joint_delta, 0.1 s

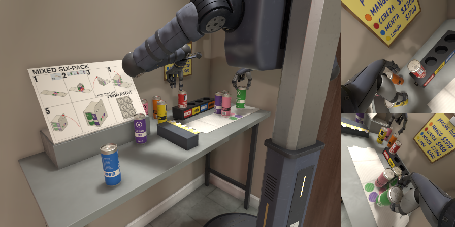R joints -1 43 -4 119 61 -73 -26, 427 -256 974, 1 0 -100, 65 76 0, 45, tips 14 15 124, 25 76 125, 6 75 125, -10 43 56, -22 42 51. L joints 50 39 -68 115 26 -85 70, 517 126 1003, 0 0 -100, -100 -5 0, 68, tips 15 -5 124, 24 -88 125, 6 -89 125, -10 -40 66, -22 -39 60. Torso joints 833. Base. Camera -522 621 1254, 86 -38 -33, -41 -91 -3

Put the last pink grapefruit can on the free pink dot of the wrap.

R492508466525541486429485t502526495i497486498m499489497r500500501l500500500 L478530523467479476577501t500500500i500500500m500500500r500500500l500500500 B500500500
